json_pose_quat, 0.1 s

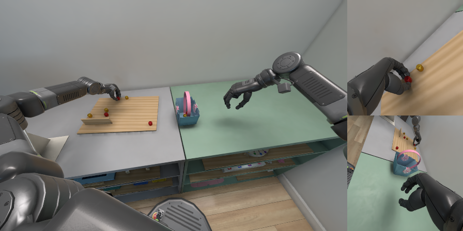R 570 -71 141, 0 0 -100, -2 100 0, 22, tips 15 28 125, 24 65 125, 6 65 125, -10 40 66, -21 39 60. L 529 620 35, 17 5 -98, -94 -29 -17, 15, tips 14 -31 125, 25 -62 126, 6 -61 125, -10 -40 62, -21 -39 57. Base. Head 22 44. Camera 95 33 508, 63 27 -73, 37 -93 -2
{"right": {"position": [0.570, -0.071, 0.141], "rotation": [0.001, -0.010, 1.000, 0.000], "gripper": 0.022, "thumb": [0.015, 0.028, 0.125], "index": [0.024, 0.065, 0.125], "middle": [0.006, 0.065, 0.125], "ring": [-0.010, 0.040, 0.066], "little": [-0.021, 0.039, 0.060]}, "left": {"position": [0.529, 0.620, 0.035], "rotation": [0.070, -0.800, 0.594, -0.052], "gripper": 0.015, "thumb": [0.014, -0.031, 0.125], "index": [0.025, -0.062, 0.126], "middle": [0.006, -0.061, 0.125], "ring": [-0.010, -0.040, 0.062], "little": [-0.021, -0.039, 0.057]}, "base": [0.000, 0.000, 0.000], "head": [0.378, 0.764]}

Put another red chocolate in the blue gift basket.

{"right": {"position": [0.570, -0.072, 0.141], "rotation": [0.001, -0.010, 1.000, 0.001], "thumb": [0.015, 0.029, 0.125], "ring": [-0.010, 0.040, 0.065], "little": [-0.022, 0.039, 0.059]}, "left": {"position": [0.528, 0.593, 0.064], "rotation": [0.096, -0.799, 0.587, -0.082], "gripper": 0.000, "thumb": [0.016, -0.041, 0.122], "index": [0.023, -0.055, 0.124], "middle": [0.006, -0.058, 0.124], "ring": [-0.010, -0.040, 0.060], "little": [-0.020, -0.040, 0.055]}}
